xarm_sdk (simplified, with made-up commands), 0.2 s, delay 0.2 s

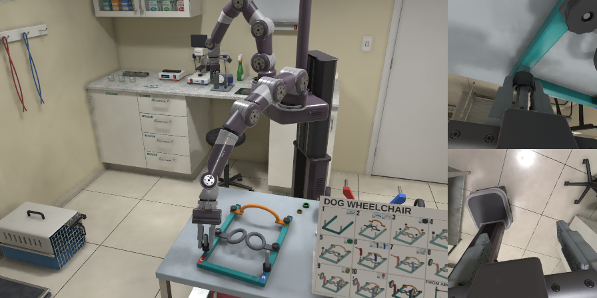R 279 -386 335, 0 0 -100, 0 -100 0, 94. L 520 589 56, 17 47 -86, -94 35 0, 27. Base. Camera 653 1548 898, -19 -88 -44, -97 22 -2
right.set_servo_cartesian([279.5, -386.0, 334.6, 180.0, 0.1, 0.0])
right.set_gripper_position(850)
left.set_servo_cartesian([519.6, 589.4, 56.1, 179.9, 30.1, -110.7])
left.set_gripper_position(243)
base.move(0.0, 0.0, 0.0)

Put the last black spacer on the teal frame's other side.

right.set_servo_cartesian([279.1, -386.1, 334.5, 180.0, 0.2, 0.0])
left.set_servo_cartesian([519.6, 589.6, 43.6, 179.9, 30.6, -110.7])
left.set_gripper_position(353)
